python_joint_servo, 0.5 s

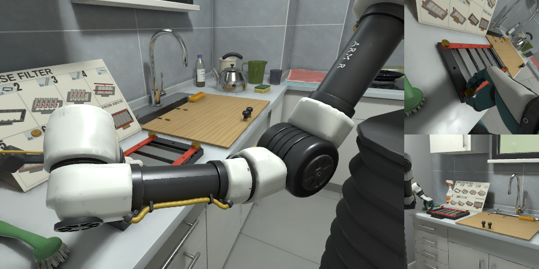R joints 29 1 75 -37 -110 95, 477 -340 45, 0 0 -100, -28 -96 0, 16, tips 14 31 124, 25 61 125, 6 62 125, -10 43 56, -22 42 51. Torso joints 356. Base. Camera 457 43 359, -35 -83 -43, -92 40 -2
arm.servo_j([0.512, 0.009, 1.314, -0.653, -1.922, 1.661])
arm.gripper.move(0.016)
arm.move_thumb(0.014, 0.031, 0.124)
arm.move_index(0.025, 0.061, 0.125)
arm.move_middle(0.006, 0.062, 0.125)
arm.move_ring(-0.010, 0.043, 0.056)
arm.move_little(-0.022, 0.042, 0.051)
torso.move(0.356)
base.move(0.000, 0.000, 0.000)

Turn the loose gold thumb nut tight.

arm.servo_j([0.435, 0.010, 1.434, -0.657, -1.807, 1.431])
arm.gripper.move(0.019)
arm.move_thumb(0.015, 0.028, 0.124)
arm.move_index(0.025, 0.064, 0.126)
arm.move_middle(0.005, 0.065, 0.125)
arm.move_ring(-0.010, 0.044, 0.056)
arm.move_little(-0.021, 0.041, 0.052)
